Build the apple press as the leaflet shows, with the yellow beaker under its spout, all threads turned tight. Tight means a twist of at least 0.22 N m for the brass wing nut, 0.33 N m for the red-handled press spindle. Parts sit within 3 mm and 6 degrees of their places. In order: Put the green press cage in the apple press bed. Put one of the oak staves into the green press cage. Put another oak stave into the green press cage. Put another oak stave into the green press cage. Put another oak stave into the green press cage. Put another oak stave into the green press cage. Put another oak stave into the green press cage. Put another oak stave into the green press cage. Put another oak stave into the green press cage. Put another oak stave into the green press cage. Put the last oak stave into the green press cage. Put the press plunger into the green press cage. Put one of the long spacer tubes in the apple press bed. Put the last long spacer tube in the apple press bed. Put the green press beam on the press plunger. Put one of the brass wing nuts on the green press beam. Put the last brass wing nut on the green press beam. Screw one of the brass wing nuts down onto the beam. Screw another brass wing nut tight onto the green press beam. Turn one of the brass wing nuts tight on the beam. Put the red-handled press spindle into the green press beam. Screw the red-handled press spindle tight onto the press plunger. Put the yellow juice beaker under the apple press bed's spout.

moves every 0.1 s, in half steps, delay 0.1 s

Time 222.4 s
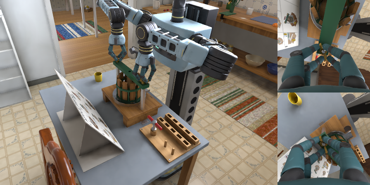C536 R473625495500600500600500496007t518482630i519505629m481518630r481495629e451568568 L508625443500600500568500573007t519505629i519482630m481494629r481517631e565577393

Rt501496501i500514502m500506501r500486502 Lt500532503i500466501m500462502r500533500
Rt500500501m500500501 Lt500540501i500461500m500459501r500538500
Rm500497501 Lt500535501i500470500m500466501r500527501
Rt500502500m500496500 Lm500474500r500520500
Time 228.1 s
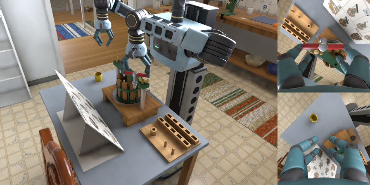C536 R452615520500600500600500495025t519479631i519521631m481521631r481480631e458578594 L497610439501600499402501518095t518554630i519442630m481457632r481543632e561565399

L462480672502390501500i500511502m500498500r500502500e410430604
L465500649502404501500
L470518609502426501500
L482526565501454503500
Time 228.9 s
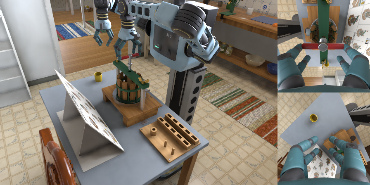C536 R452614520500600500600500495025t519479631i519521631m481521631r481480631e458578594 L488609473500600499417500445096t518554630i519442630m481454632r481545632e542552419

hold
hold
hold
hold
hold
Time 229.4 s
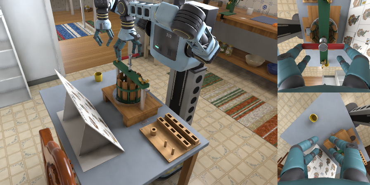C536 R452614520500600500600500495025t519479631i519521631m481521631r481480631e458578594 L488609473500600500417500444096t518554630i519442630m481454632r481545632e541552419

L504498497
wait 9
L501502498
L499508497499500497500
L499512497
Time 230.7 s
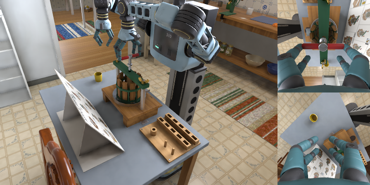C536 R452614520500600500600500495025t519479631i519521631m481521631r481480631e458578594 L488609473500600500417500444096t518554630i519442630m481454632r481545632e542552419

L501512498
L502510501
L504510500500506500500
L510506503499538502500
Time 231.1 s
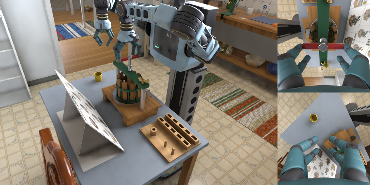C536 R452614520500600500600500495025t519479631i519521631m481521631r481480631e458578594 L487611473502600500417501444096t518554630i519442630m481454632r481545632e541553419

L513504505499576502500
L518502505500608500500
L521502504500624500500
L522502500500628500500
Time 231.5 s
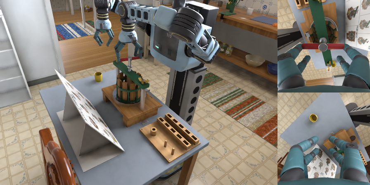C536 R452614520500600500600500495025t519479631i519521631m481521631r481480631e458578594 L488612473501600499404500471096t519554630i519442630m481454632r481545632e540555418

L522502498500624500500e494528481
L515502497498592499500
L509500496500556500500
hold
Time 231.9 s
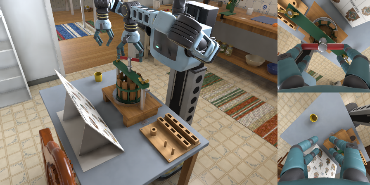C536 R452614520500600500600500495025t519479631i519521631m481521631r481480631e458578594 L491612474500600498406500534096t518553631i519441629m481454632r481545632e539560414

hold
hold
hold
L501502498t500496501i500509502
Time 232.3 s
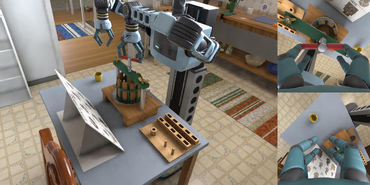C536 R452614520500600500600500495025t519479631i519521631m481521631r481480631e458578594 L492612473499600499410500544096t518553631i519441629m481454632r481545632e539560414

Lt500499500i500503501
Lt500501500i500499500m500499500r500501500
Lt500503500i500497500m500496500r500504500
Lt500505500i500495500m500494500r500506500
Lt500511500i500491501m500483500r500517500
Lt500508500i500494501
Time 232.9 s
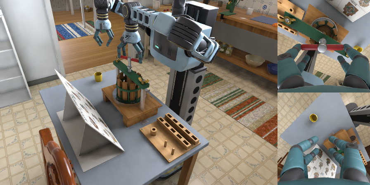C536 R452615520500600500600500495025t519479631i519521631m481521631r481480631e458578594 L492613473500600499410500544103t518556631i519437629m481452632r481548632e539560414

Li500500501m500488499r500512499
Li500504501
hold
hold
